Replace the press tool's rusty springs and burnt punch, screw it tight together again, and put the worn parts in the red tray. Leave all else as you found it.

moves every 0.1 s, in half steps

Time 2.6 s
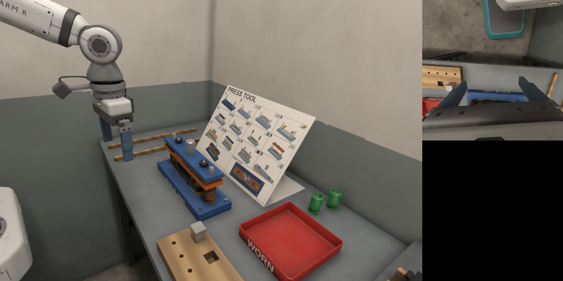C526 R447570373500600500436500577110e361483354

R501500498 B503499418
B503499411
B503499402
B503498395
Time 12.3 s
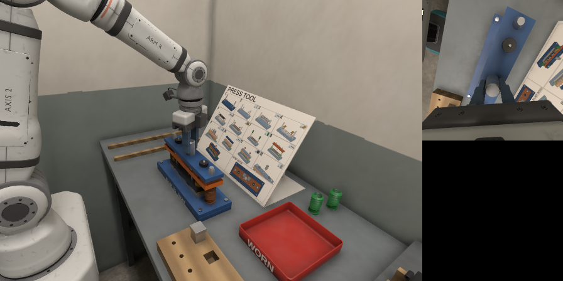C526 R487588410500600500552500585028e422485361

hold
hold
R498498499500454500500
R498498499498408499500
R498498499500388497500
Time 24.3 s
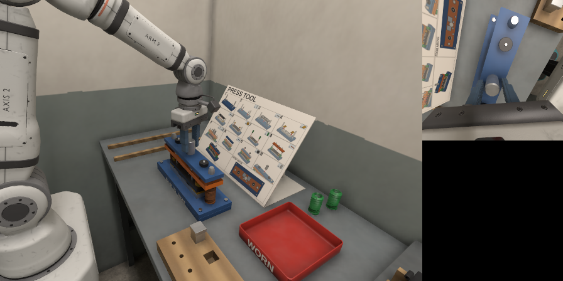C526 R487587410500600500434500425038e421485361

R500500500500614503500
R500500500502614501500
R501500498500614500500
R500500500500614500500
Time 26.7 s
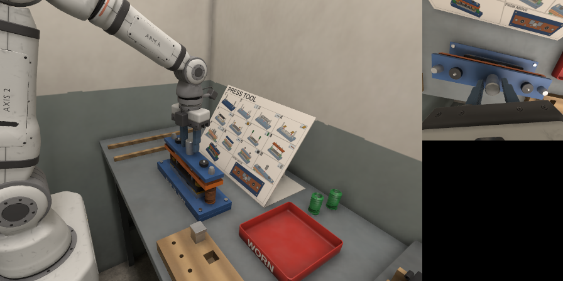C526 R487587410500600500576500435038e422485361

hold
hold
R500500500500500500462
hold
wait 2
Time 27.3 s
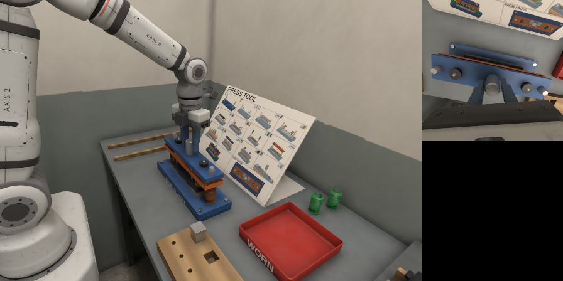C526 R487587410500600500576500435029e422485361

hold
hold
R500498500500474500500
R500498500500430500500
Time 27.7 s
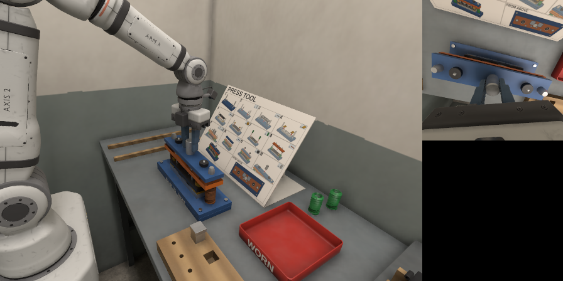C526 R487587410500600500580500440027e422485361

R500498500500398500500
R500498500500388500500
R500498500500386500500
R500498500500386500500
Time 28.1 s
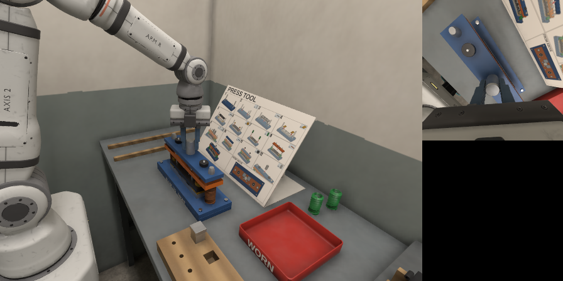C526 R487587410500600500599500514027e422485361

R500498500501386498500
R500498500501386498500
R500498500501386498500
R498498499501386498500
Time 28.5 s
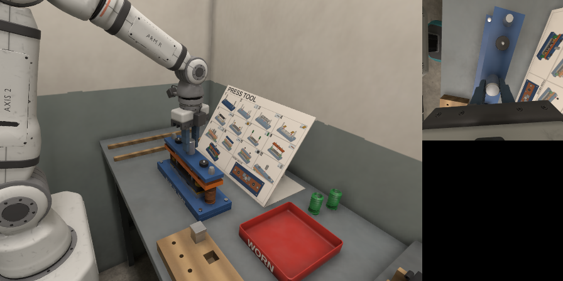C526 R487587410499600500556500583027e422485361

R498498499501386498500
R498498499501386498500
R500498500501386498500
R500498500501386498500
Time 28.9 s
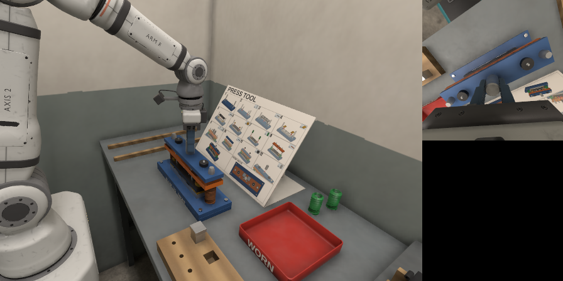C526 R487587410500600500476500597027e422485361

R500498500501386498500
R498498499501386498500
R498498499501386498500
R498498499501386498500
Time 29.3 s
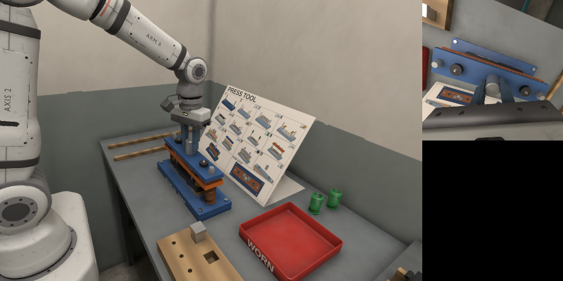C526 R487587410500600499412500547027e422485361

R500498500501386498500
R500498500500386500500
R500498497500386500500
R500498497501384498500
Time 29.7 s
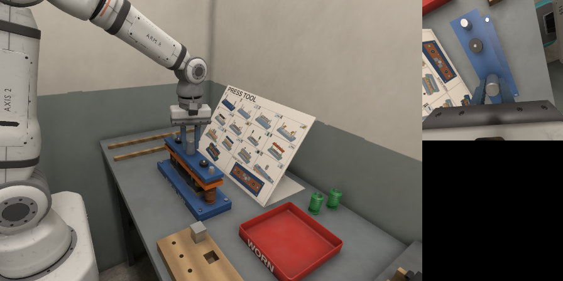C526 R487587410500600499406500466027e422485361

R500498497501384498500
R501498498500386500500
R501498498500386500500
R501498498501386498500
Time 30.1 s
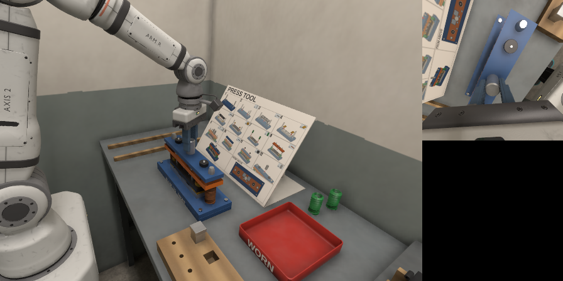C526 R487586410500600499462500407027e422485361

R501498498500386500500
R500498500500386500500
R500498500501412498500
R500498500500456500500
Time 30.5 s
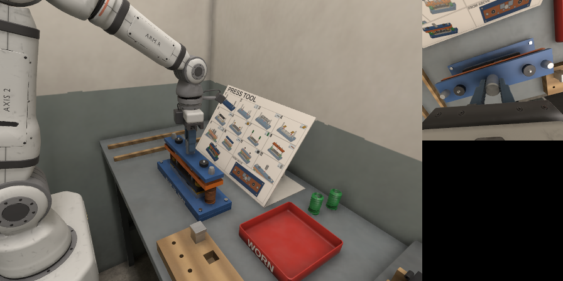C526 R487586410500600500537500407027e421485361

hold
hold
R500498500500500500511
hold
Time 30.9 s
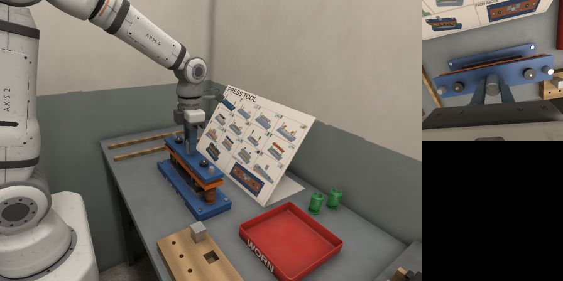C526 R487586410500600500542500409027e422485361

hold
hold
R500500500500508500500
R500500500500546500500
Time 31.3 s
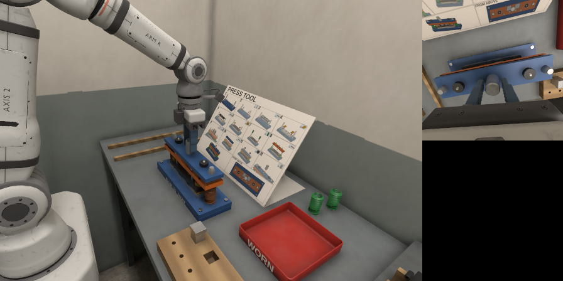C526 R487586410500600500541500409038e421485361

R500500500502588501500
R500500500502610501500
R500500497500614500500
R498500499500614500500
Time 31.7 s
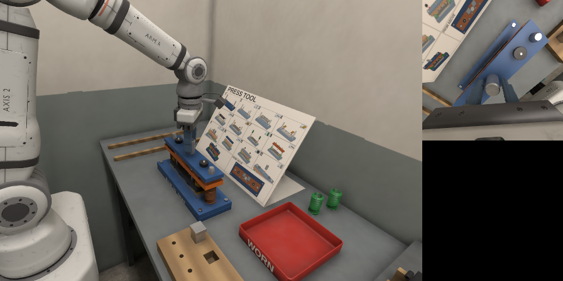C526 R487586410500600500470500405038e421485360

R500500500500614500500
R500500500500614500500
R500500500499614502500
R500500500502614501500
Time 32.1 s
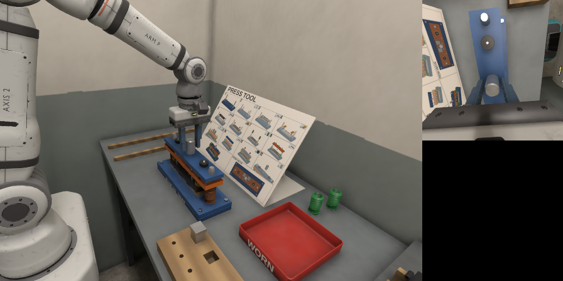C526 R487586410500600500409500459038e421485361

R500500500502614501500
R500500500500614500500
R500498500499614502500
R500500500502614501500
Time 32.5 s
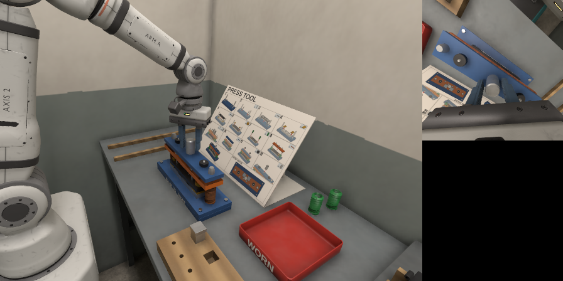C526 R487586410500600500408500540038e422485361

R500500500502614501500
R500500500500614500500
R500500500499614502500
R500500500500614500500
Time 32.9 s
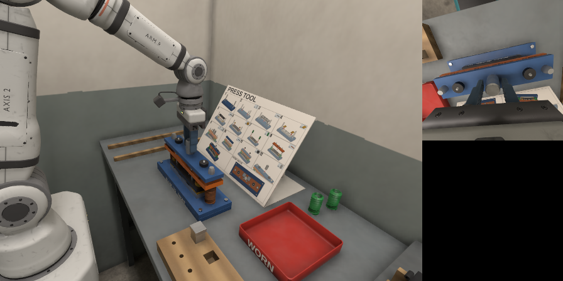C526 R487586410500600500468500595038e422485361

R500498500502614501500
R500498500502614501500
R500500500500614500500
R500500500500614500500
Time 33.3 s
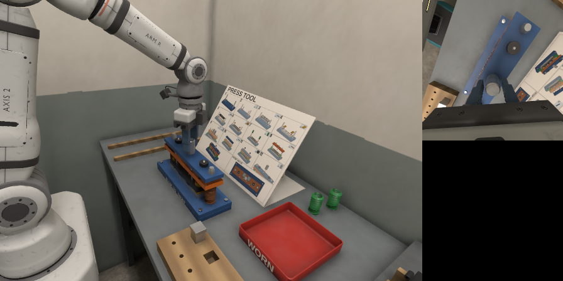C526 R487586410500600500549500587038e422485361

R498500499502614501500
R500500500502614501500
R500500500500614500500
R500500500499614502500
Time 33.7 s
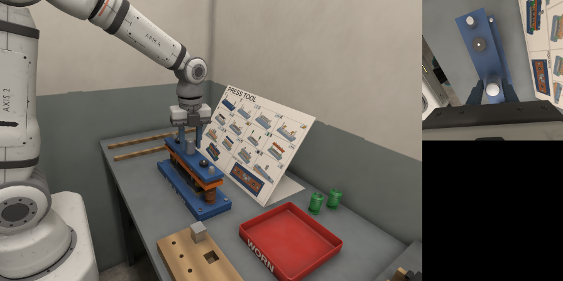C526 R487586410500600500598500522038e421485360

R500500500500614500500
R500500500500614500500
R500498500500606500500
R500498500502568501500
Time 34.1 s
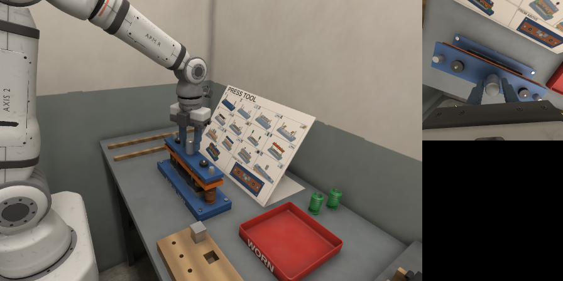C526 R487586410500600500583500444038e422485361

hold
R500500500500504500500
hold
hold
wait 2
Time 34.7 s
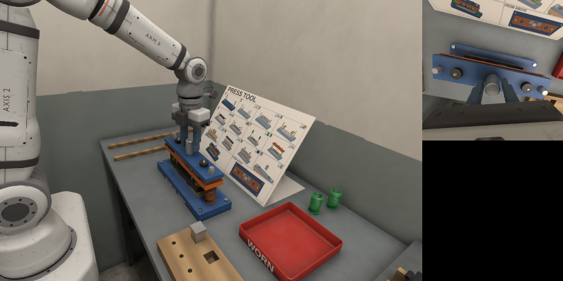C526 R487586410500600500576500434038e422485361

R498500499500500500462
hold
R500500500
hold
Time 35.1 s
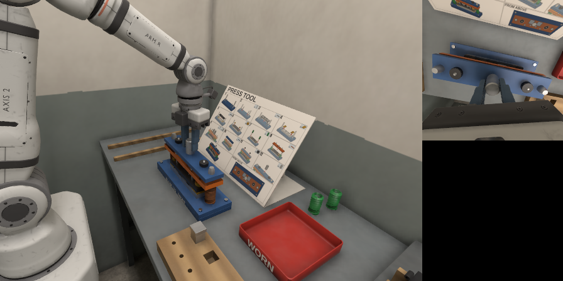C526 R487586410500600500576500434028e421485360

hold
hold
R500500500500474500500
R500500500500430500500
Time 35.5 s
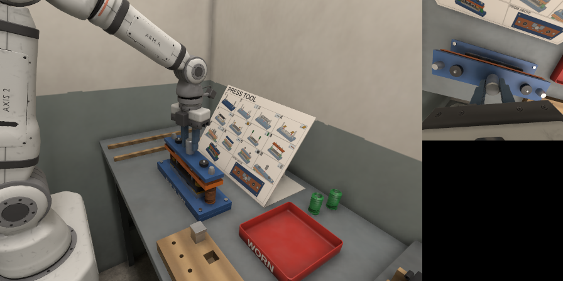C526 R487586410500600500584500446027e421485360

R500500500500398500500
R500500500500388500500
R500500500501386498500
R500500500500386497500
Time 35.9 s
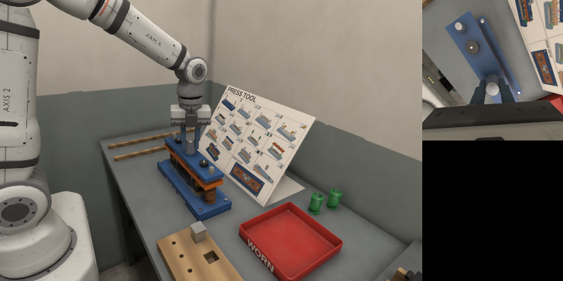C526 R487586410500600500597500524027e422485361

R499500502500386497500
R499500502501386498500
R499500502501386498500
R499500502501386498500
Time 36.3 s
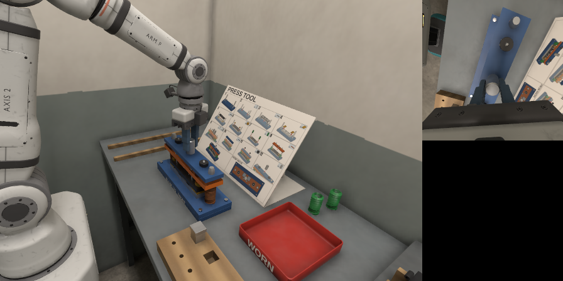C526 R487586410499600500547500588027e422485361

R499500502501386498500
R497500500501386498500
R498500499501386498500
R498500499501384498500
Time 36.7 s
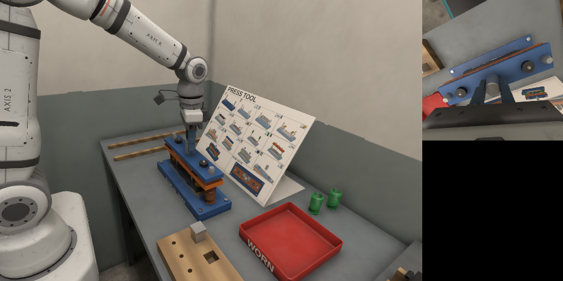C526 R487586410500600499466500594027e422485361

R498500499501384498500
R498500499501386498500
R498500499501386498500
R498500499501386498500
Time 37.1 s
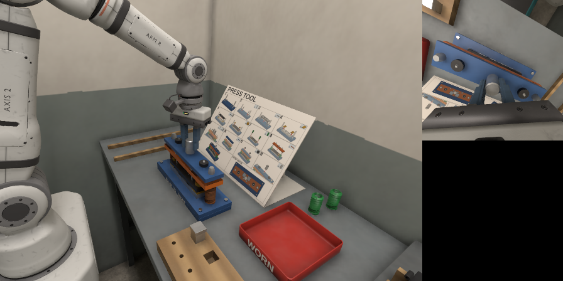C526 R487586410500600499407500538027e422485361

R500500497500386500500
R500500497500386500500
R500500497500386500500
R500500497501386498500
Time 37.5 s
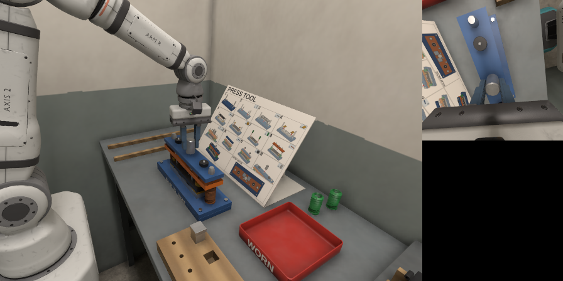C526 R487586410500600499410500456027e422485361

R500500497501386498500
R501500498500386500500
R501500498500386500500
R501500498501386498500
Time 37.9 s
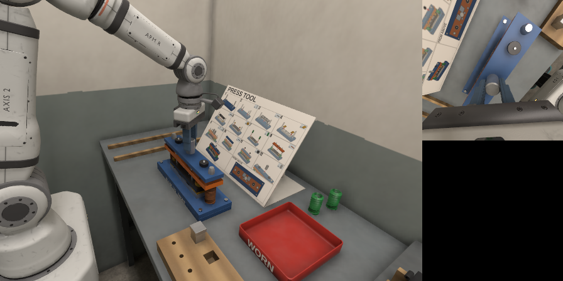C526 R487586410500600499472500404027e421485361

R501500498500386500500
R501500498500386500500
R501500498501410498500
R501500498500454500500
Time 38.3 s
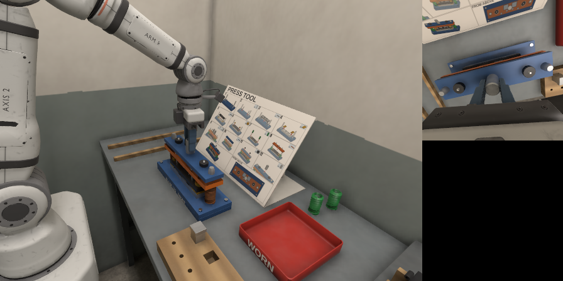C526 R487586410500600500541500409027e421485360

hold
hold
R500500500500502500511
hold
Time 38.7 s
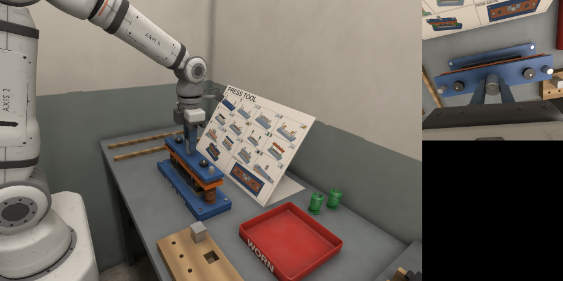C526 R487586410500600500543500410030e421485360

hold
hold
R500500500500508500500
R500500500500546500500
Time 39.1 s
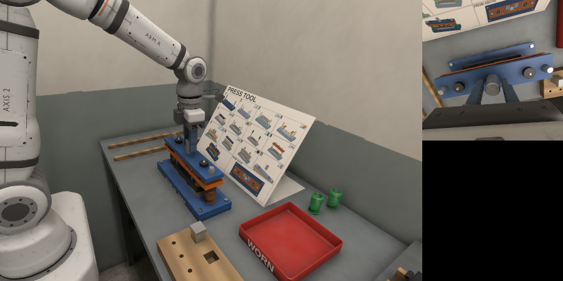C526 R487586410500600500537500407038e421485361

R500500500500588500500
R500498500502610501500
R500498500502614501500
R501500498500614500500
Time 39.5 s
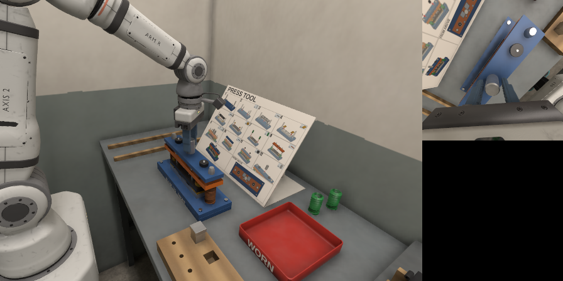C526 R487586410500600500460500408038e421485360

R500500500500614500500
R500500500500614500500
R500500500500614500500
R500500500499614502500
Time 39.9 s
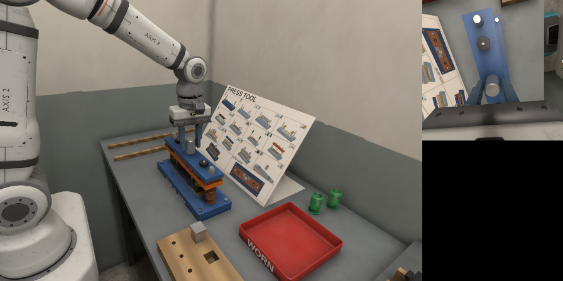C526 R487586410501600500409500459038e421485360

R500500500500614503500
R500500500502614501500
R500500500500614500500
R500498500500614500500
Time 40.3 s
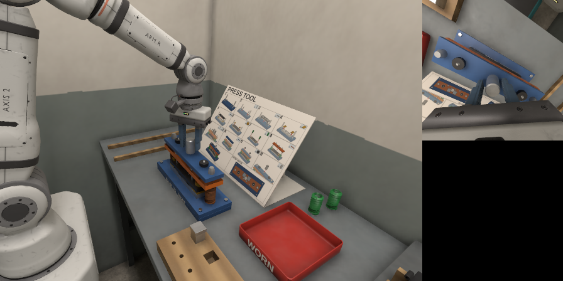C526 R487586410500600500413500549038e421485360

R500500500500614500500
R498500499500614500500
R500500500502614501500
R500500500502614501500
